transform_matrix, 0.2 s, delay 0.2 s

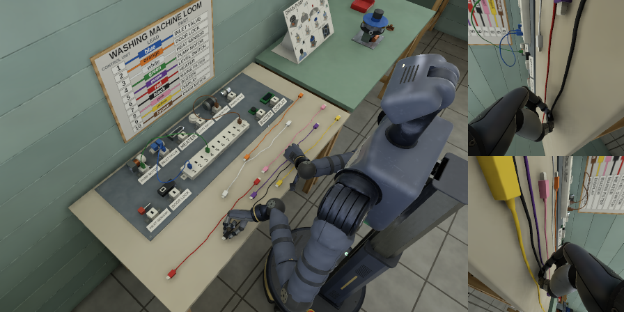R 360 -189 16, -1 -77 -64, 100 -1 0, 5, tips 13 33 124, 16 60 125, 6 45 63, -10 42 57, -22 42 51. L 368 303 15, 1 76 -64, -100 1 0, 4, tips 15 -33 124, 17 -60 126, 6 -44 67, -9 -40 59, -21 -40 53. Base. Camera 77 681 1194, 35 -47 -81, -78 -62 3
right matrix: 0.006 1.000 -0.013 0.360 0.643 -0.014 -0.765 -0.189 -0.766 -0.004 -0.643 0.016; gripper: 0.005; thumb: 0.013 0.033 0.124; index: 0.016 0.060 0.125; middle: 0.006 0.045 0.063; ring: -0.010 0.042 0.057; little: -0.022 0.042 0.051
left matrix: -0.004 -1.000 0.008 0.368 -0.645 0.009 0.764 0.303 -0.764 -0.002 -0.645 0.015; gripper: 0.004; thumb: 0.015 -0.033 0.124; index: 0.017 -0.060 0.126; middle: 0.006 -0.044 0.067; ring: -0.009 -0.040 0.059; little: -0.021 -0.040 0.053
base: 0.000 0.000 0.000

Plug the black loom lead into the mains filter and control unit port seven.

right matrix: 0.027 1.000 0.008 0.361 0.754 -0.016 -0.657 -0.182 -0.657 0.024 -0.754 0.078; gripper: 0.000; thumb: 0.015 0.041 0.122; index: 0.017 0.052 0.123; middle: 0.006 0.045 0.064; ring: -0.010 0.043 0.056; little: -0.022 0.042 0.050
left matrix: 0.005 -1.000 0.025 0.368 -0.738 0.013 0.675 0.294 -0.675 -0.022 -0.737 0.060; gripper: 0.000; thumb: 0.016 -0.042 0.122; index: 0.017 -0.051 0.123; middle: 0.006 -0.045 0.063; ring: -0.010 -0.042 0.057; little: -0.021 -0.041 0.051
